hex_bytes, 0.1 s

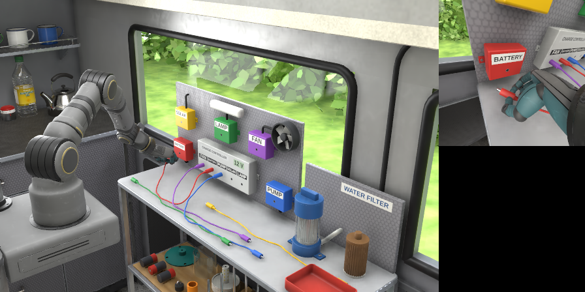R -196 719 1656, 6 84 55, 98 5 -17, 2, tips 15 28 90, 16 48 91, 6 37 53. Base. Camera 747, 0 37 93, 100 1 0

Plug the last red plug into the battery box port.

8088097CB7C280D984FFF800800800800800800800800800800800800
